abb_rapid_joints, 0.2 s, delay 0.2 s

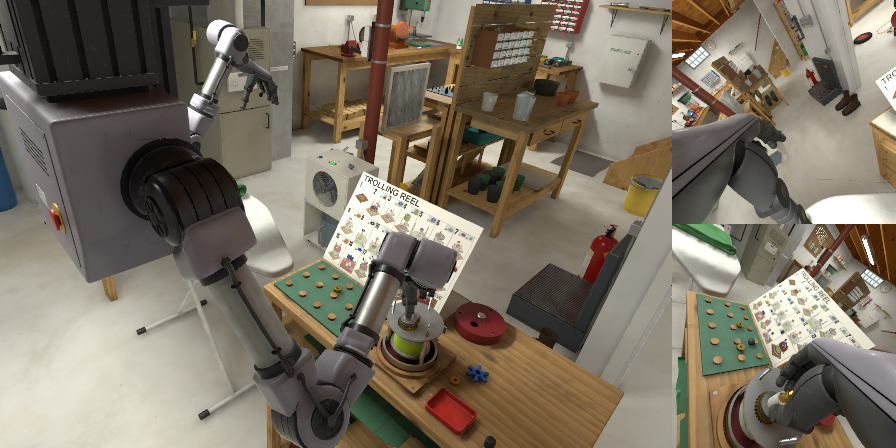R joints 5 34 122 52 -84 -19, 465 -318 168, 3 -1 -100, 76 65 1, 23, tips 15 28 125, 22 66 125, 5 66 126, -11 40 66, -27 38 59. L joints 53 27 97 28 -112 3, 592 425 416, 0 0 -100, -100 0 0, 96, tips 15 12 123, 26 -105 124, 5 -106 125, -16 -106 122, -40 -102 103. Torso joints 804. Base. Camera -194 -717 805, 62 60 -51, 73 -68 7
T_ROB_R: MoveAbsJ [5.0,34.1,121.5,51.7,-84.1,-18.7], vmax, fine, tool0;
T_ROB_R: g_MoveTo 23.2;
T_ROB_R: Set_thumb [14.9,27.6,124.6];
T_ROB_R: Set_index [22.1,65.7,125.5];
T_ROB_R: Set_middle [5.0,65.9,125.6];
T_ROB_R: Set_ring [-11.3,40.0,65.9];
T_ROB_R: Set_little [-27.1,37.8,59.0];
T_ROB_L: MoveAbsJ [52.9,27.1,96.7,28.2,-111.9,3.3], vmax, fine, tool0;
T_ROB_L: g_MoveTo 96.0;
T_ROB_L: Set_thumb [15.0,12.0,123.1];
T_ROB_L: Set_index [25.9,-105.4,124.4];
T_ROB_L: Set_middle [5.0,-106.2,125.3];
T_ROB_L: Set_ring [-16.1,-106.4,121.7];
T_ROB_L: Set_little [-39.7,-102.0,103.2];
Set_torso [803.6];
Set_base [0.0,0.0,0.0];

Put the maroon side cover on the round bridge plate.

T_ROB_R: MoveAbsJ [11.3,40.3,125.2,59.3,-89.0,-12.7], vmax, fine, tool0;
T_ROB_R: g_MoveTo 27.4;
T_ROB_R: Set_thumb [14.9,24.6,124.6];
T_ROB_R: Set_index [22.1,68.7,125.5];
T_ROB_R: Set_middle [5.0,68.9,125.6];
T_ROB_R: Set_ring [-11.5,40.5,65.7];
T_ROB_R: Set_little [-27.2,38.1,58.5];
T_ROB_L: Set_thumb [15.0,11.9,123.1];
Set_base [-0.1,0.2,0.0];
